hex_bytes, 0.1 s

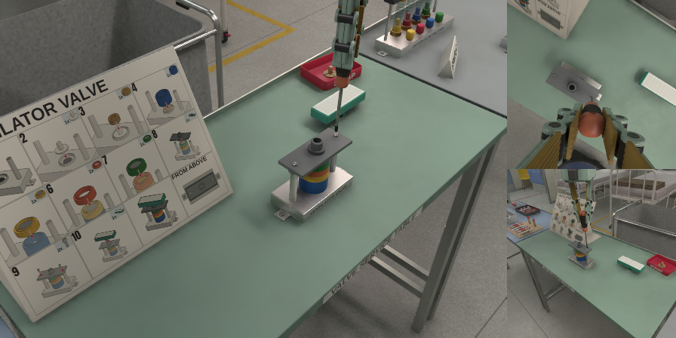R 155 442 814, 0 100 0, 37 0 93, 31. Camera 736, 0 66 75, 100 0 0

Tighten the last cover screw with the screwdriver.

7FD7FA7FE7ED7EE60DFFF
